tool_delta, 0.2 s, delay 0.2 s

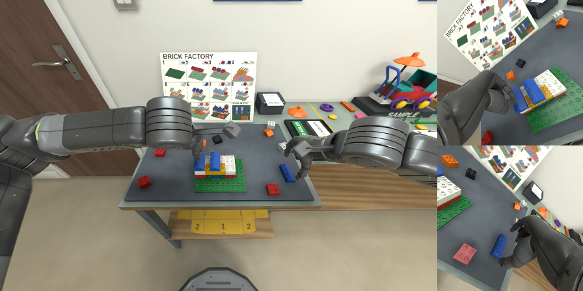R 230 365 274, 0 100 0, -8 0 100, 48, tips 15 3 125, 15 90 125, 6 44 74, -10 40 66, -21 39 59. L -62 338 288, 0 100 0, 1 0 -100, 0, tips 16 -40 123, 18 -51 124, 6 -44 72, -10 -40 64, -21 -39 58. Base. Head 0 34. Camera 436, 0 72 70, 100 0 0

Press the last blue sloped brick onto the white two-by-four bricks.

R500499500500500500499t500500500i500500500m500500500l500500500 L500502515t499503502i498494501m500500503r500500503l500500502 B500500500
